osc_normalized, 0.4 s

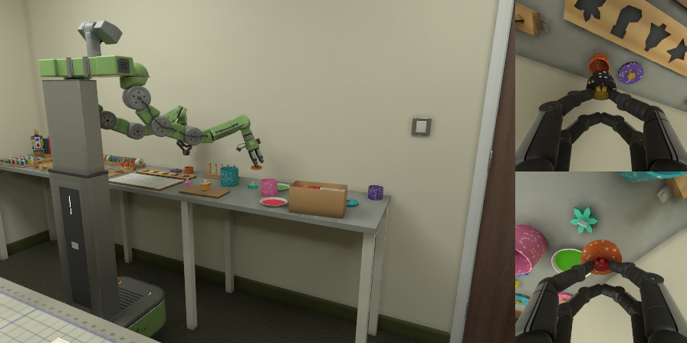R 618 -574 137, 24 -28 -93, 75 66 0, 19, tips 19 -17 145, 18 18 146, -18 5 141, -18 -5 141. L 680 -7 176, 34 12 -93, -36 93 -1, 19, tips 18 17 146, 18 -18 146, -18 -5 142, -18 5 141. Base. Camera -1160 -1469 544, 87 44 -22, 45 -89 0

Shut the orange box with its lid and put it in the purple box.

[0.006, 0.004, -0.002, 0.000, 0.000, 0.000, 0.93, 0.000, 0.000, 0.000, 0.000, 0.000, 0.000, 0.000, 0.000, 0.000, 0.000, 0.000, 0.000, 0.008, 0.010, -0.008, 0.000, 0.000, 0.000, 0.94, 0.000, 0.000, 0.000, 0.006, 0.000, 0.000, 0.000, 0.000, 0.000, 0.000, 0.000, 0.000, -0.002, -0.001, -0.002]
